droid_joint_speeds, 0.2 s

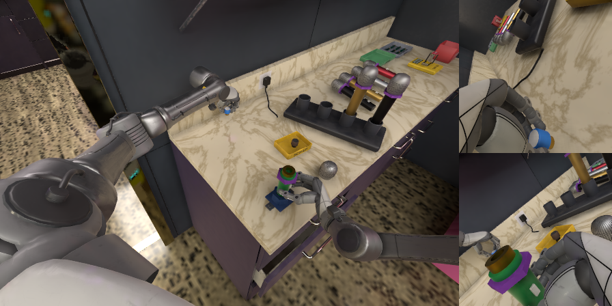R joints 73 34 -119 97 -55 -44 -141, 543 105 80, -3 93 -36, 100 3 0, 30, tips 15 26 134, 26 72 135, 7 73 135, -11 70 131. L joints 41 47 -31 67 54 -49 -29, 802 475 53, 22 30 -93, -81 59 0, 19, tips 16 -34 134, 26 -70 136, 6 -68 135, -11 -64 131. Torso joints 841. Base. Camera 126 44 640, 58 36 -73, 52 -85 0

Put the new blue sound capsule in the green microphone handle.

[0.00, 0.00, 0.00, 0.00, 0.00, 0.00, 0.00, 0.85, 0.000, 0.000, 0.000, 0.000, 0.000, 0.000, 0.000, 0.000, 0.000, 0.000, 0.000, 0.000, -0.01, 0.07, -0.02, 0.60, 0.12, -0.30, -0.04, 0.96, 0.000, 0.000, 0.000, 0.000, 0.000, 0.000, 0.000, 0.000, 0.000, 0.000, 0.000, 0.000, 0.000, 0.000, 0.000, 0.00]
